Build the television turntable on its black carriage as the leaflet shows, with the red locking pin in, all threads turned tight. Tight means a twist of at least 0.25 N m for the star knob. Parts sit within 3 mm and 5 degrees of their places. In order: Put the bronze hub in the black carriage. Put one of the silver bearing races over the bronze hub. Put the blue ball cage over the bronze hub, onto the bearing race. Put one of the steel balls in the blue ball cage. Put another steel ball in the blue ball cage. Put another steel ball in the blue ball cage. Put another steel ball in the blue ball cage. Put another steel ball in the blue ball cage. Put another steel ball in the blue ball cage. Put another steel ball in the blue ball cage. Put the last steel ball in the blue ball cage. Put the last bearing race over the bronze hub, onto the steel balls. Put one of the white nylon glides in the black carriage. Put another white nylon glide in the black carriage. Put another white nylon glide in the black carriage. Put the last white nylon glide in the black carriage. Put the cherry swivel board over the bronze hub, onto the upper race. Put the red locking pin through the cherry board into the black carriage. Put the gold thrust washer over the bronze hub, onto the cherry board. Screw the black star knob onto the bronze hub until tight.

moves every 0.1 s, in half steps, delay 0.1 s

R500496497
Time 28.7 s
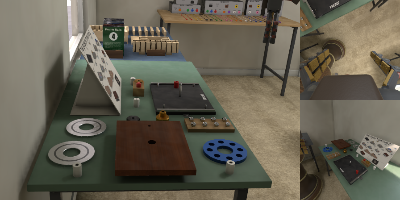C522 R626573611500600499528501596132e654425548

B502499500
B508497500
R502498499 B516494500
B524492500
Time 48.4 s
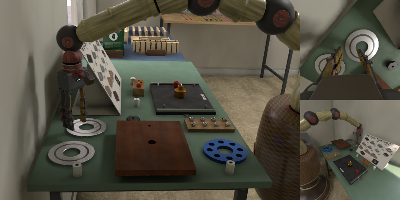C522 R442627516502600503561496579053e541523516

R500542513
R499538508
R501520502
R504506502
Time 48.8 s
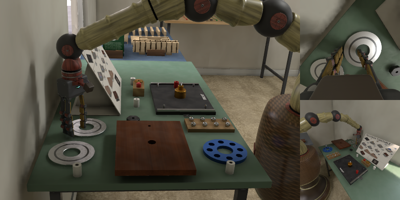C522 R441635518503600503561496579053e539528517

hold
hold
R504498502500500500483
hold
hold
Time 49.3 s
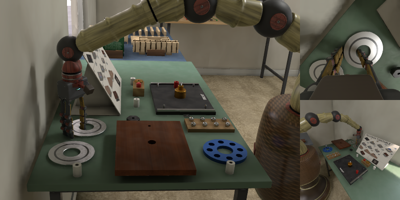C522 R441636518502600503561496579053e539528517

hold
hold
hold
hold
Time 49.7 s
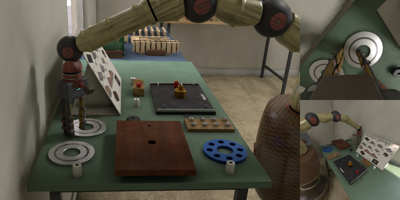C522 R441635518502600503561496579045e539528517

hold
hold
hold
R507472502
R515446503
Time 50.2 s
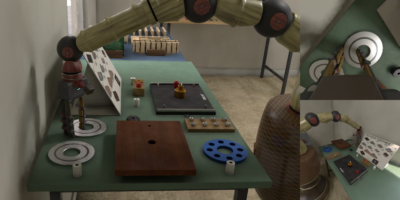C522 R441635518502600503561496579045e539528517

R538416507
R566408509
R590420512
R602442515
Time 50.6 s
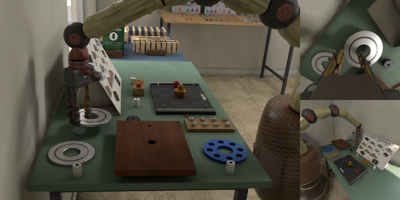C522 R449623519501600503561497579044e546513518

R609464525
R605474536
R601482553
R596484568
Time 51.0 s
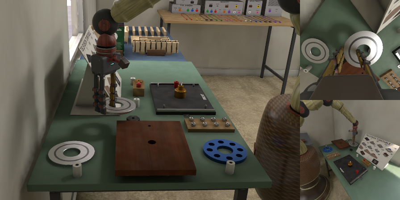C522 R470615524501600503561497579044e561493520

R588486580
R582488585
R579490588
R576490591
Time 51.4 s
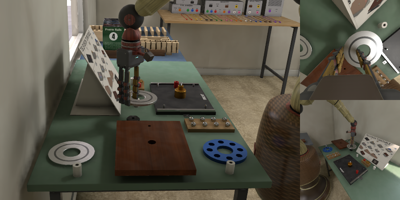C522 R489613539501600502561497579044e573483527

R576490591
R574490592
R574488592
R573490593
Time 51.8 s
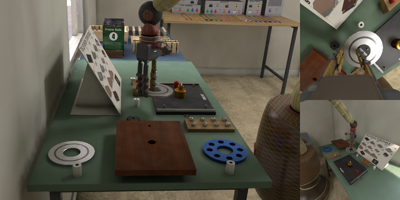C522 R504612558501600502561498579044e583477535

R573492593
R571494594
R568498594
R566502591
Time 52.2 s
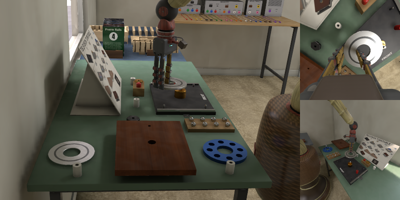C522 R519611577502600502561498579044e591474543

R556504574
R540502553
R519500528
hold
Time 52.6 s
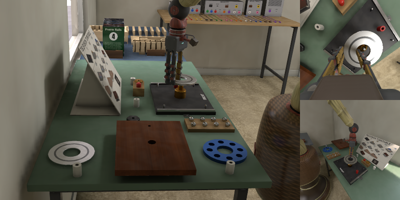C522 R531612593502600502561498579044e596474549

hold
R500494497503500500500
hold
hold
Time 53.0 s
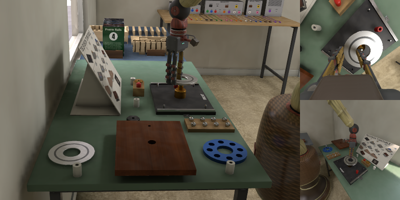C522 R531613594502600503561497579044e596474550

hold
hold
R499512496
R499530493
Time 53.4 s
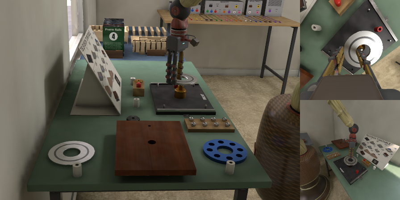C522 R531613594502600503561497579044e596474549

R500542494
R502540499
R504530502
R504518502
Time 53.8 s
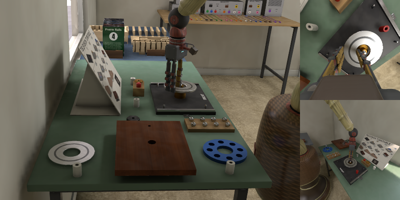C522 R531622593502600503561497579044e592478552

R504506502
hold
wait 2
R502496499500500500510
R500496497500500500503
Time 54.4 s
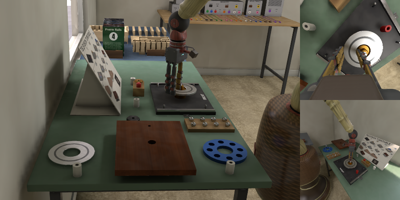C522 R531624593502600503561497579044e591479553

hold
R502496499
hold
hold
hold
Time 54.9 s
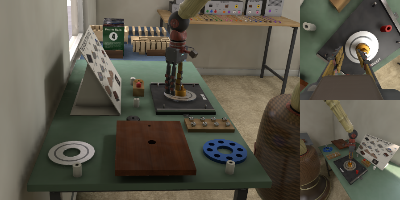C522 R531624593502600503561497579047e591479553

hold
hold
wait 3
R500472497
R499448493
